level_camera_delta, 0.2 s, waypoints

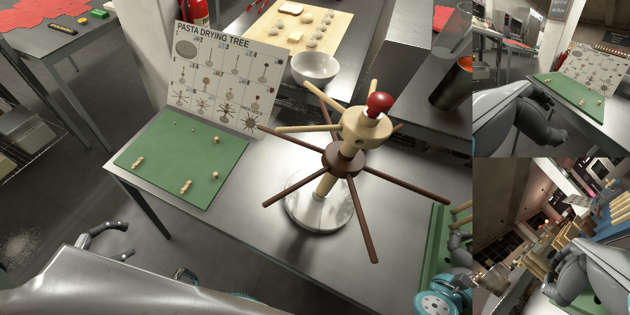R 538 530 175, 25 0 97, 97 0 -25, 0, tips 18 34 105, 19 56 107, 6 44 72. L -270 574 168, 76 50 42, 49 -1 -87, 54, tips 15 -12 124, 21 -81 125, 4 -81 125. Base. Camera 635, 0 81 59, 100 0 0

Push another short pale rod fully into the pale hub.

R499467500500500500499t500507497i501492496m500500495 L500500500501500500500t500500500m500500500 B500500500
